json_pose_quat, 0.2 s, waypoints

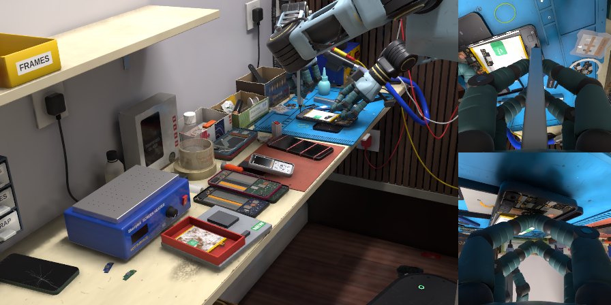R 379 -23 40, 54 47 -70, -66 75 0, 0, tips 17 -8 127, 19 2 126, -19 5 128, -19 -6 128. L 489 -11 85, -3 -15 -99, 100 -7 -2, 7, tips 19 13 131, 19 -10 131, -19 -5 130, -19 6 130. Base. Camera -528 1255 645, 66 -62 -42, -70 -71 -5
{"right": {"position": [0.379, -0.023, 0.040], "rotation": [0.362, -0.326, 0.863, 0.134], "gripper": 0.000, "thumb": [0.017, -0.008, 0.127], "index": [0.019, 0.002, 0.126], "middle": [-0.019, 0.005, 0.128], "ring": [-0.019, -0.006, 0.128]}, "left": {"position": [0.489, -0.011, 0.085], "rotation": [0.046, 0.729, 0.681, -0.063], "gripper": 0.007, "thumb": [0.019, 0.013, 0.131], "index": [0.019, -0.010, 0.131], "middle": [-0.019, -0.005, 0.130], "ring": [-0.019, 0.006, 0.130]}, "base": [0.000, 0.000, 0.000]}

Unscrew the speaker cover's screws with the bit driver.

{"right": {"position": [0.380, -0.024, 0.031], "rotation": [0.359, -0.325, 0.865, 0.135], "thumb": [0.018, 0.000, 0.124], "index": [0.019, -0.009, 0.120], "middle": [-0.019, -0.011, 0.120], "ring": [-0.019, 0.010, 0.120]}, "left": {"position": [0.481, -0.006, 0.085], "rotation": [0.021, 0.912, 0.402, -0.077], "gripper": 0.000, "thumb": [0.019, -0.003, 0.124], "index": [0.020, 0.015, 0.117], "middle": [-0.019, 0.015, 0.118], "ring": [-0.019, -0.015, 0.118]}}
